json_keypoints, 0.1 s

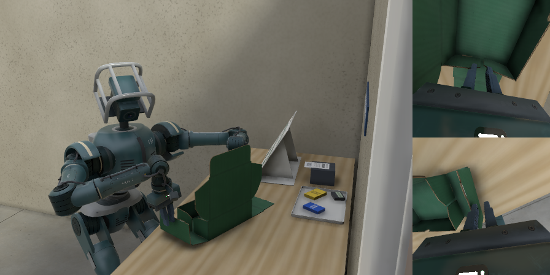R 443 -126 94, 2 17 -99, -1 -99 -17, 15. L 446 222 78, 2 -2 -100, -100 0 -2, 21. Base. Camera 1428 -951 768, -67 69 -28, 72 70 -1
{"right": {"points": [441.1, -146.0, 212.2, 443.1, -108.8, 96.9, 442.7, -143.1, 91.0]}, "left": {"points": [443.9, 224.1, 198.1, 425.3, 222.0, 77.7, 466.6, 222.2, 78.4]}, "base": [0.0, 0.0, 0.000]}

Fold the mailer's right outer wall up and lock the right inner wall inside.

{"right": {"points": [442.9, -139.3, 216.2, 444.6, -103.9, 100.2, 444.2, -138.5, 95.0]}, "left": {"points": [446.5, 225.0, 184.7, 425.4, 223.8, 64.5, 469.0, 224.0, 64.8]}, "base": [-0.1, 0.0, 0.000]}
